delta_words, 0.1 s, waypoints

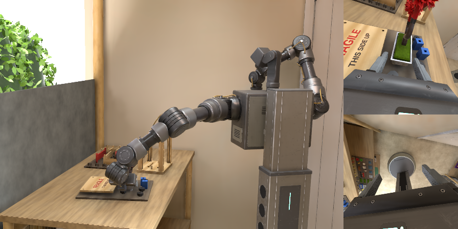R 493 329 2277, 0 100 0, 97 0 22, 110. L -186 578 1699, 11 50 86, 99 -1 -12, 68. Base. Camera 618, 0 15 99, 100 -2 0

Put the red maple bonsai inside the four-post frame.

R down 1 L right 0 ccw 1 close 40 B500500500
